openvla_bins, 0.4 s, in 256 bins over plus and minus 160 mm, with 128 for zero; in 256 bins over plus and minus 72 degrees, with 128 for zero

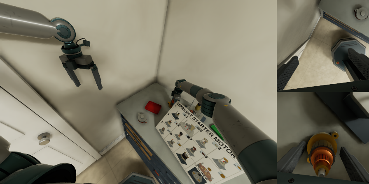R 346 124 923, 0 74 68, -24 66 -71, 90. L -274 -35 510, 0 74 68, 98 14 -16, 128. Base. Camera 1610, 0 -73 -68

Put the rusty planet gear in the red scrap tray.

129 89 89 128 128 127 141 128 128 128 128 128 128 255 128 128 128
